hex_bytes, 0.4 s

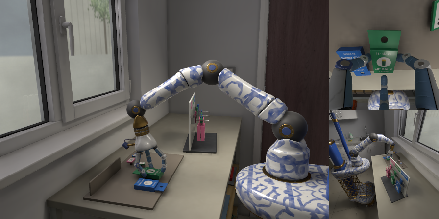R -59 456 993, 22 97 -8, 76 -12 64, 65, tips 0 -39 147, 33 19 147, -39 22 147. Base. Camera 1351, 0 21 98, 100 2 0

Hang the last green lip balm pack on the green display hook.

575AE569487587D7A8A67800800800800800800800800800800800800
